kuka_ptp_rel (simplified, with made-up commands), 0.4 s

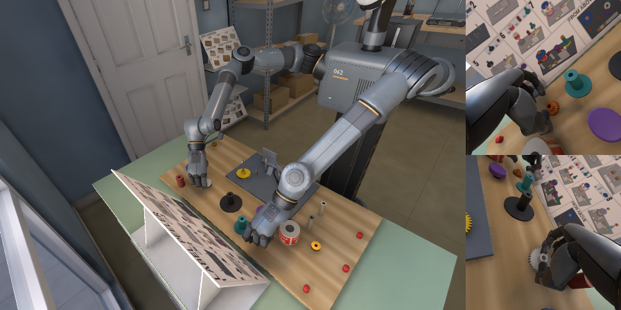R joints 84 60 -99 74 123 -33 -28, 705 -252 19, 0 0 -100, 74 67 0, 6, tips 17 29 107, 25 59 108, 6 44 72, -13 40 64. L joints 115 21 -146 75 100 -14 74, 740 61 43, 0 0 -100, -99 12 0, 16, tips 17 -24 108, 26 -69 109, 6 -44 75, -13 -41 67. Torso joints 606. Base. Camera 1032 288 662, -52 -57 -64, -70 71 -6

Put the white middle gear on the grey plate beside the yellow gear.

R: PTP_REL {A1 6.23, A2 5.15, A3 -3.17, A4 9.47, A5 -1.29, A6 -0.14, A7 4.16}
R: GRIP(0.0)
R: SET_thumb({thumb_x -0.5, thumb_y 2.5, thumb_z -0.4})
R: SET_middle({middle_x 0.0, middle_y 0.1, middle_z -3.9})
R: SET_ring({ring_x 0.0, ring_y 0.1, ring_z -2.1})
L: PTP_REL {A1 0.17, A2 0.04, A3 -0.10, A4 0.20, A5 -0.06, A6 0.08, A7 0.14}
L: GRIP(16.0)
